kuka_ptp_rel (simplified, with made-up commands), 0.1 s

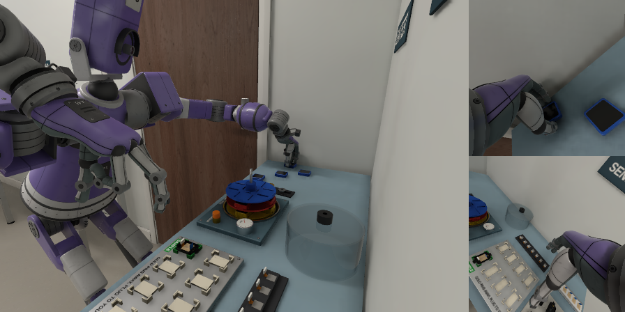R joints 97 65 -28 128 82 -97 33, 447 -230 1033, -1 0 -100, 94 35 0, 96, tips 15 -12 123, 24 105 124, 6 106 125, -10 40 67. L joints 59 80 -30 92 44 -87 92, 453 590 821, 0 0 -100, -13 -99 0, 44, tips 15 -17 124, 23 -76 125, 6 -76 125, -10 -40 66. Torso joints 328. Base. Camera 734 -423 1193, -46 83 -31, 88 48 -2

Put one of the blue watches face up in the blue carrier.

L: PTP_REL {A1 0.02, A2 -0.16, A3 -0.05, A4 -0.16, A5 -0.13, A6 0.06, A7 -0.04}
L: GRIP(36.6)
L: SET_thumb({thumb_x 0.0, thumb_y -1.1, thumb_z 0.0})
L: SET_middle({middle_x -0.4, middle_y 1.2, middle_z 0.0})
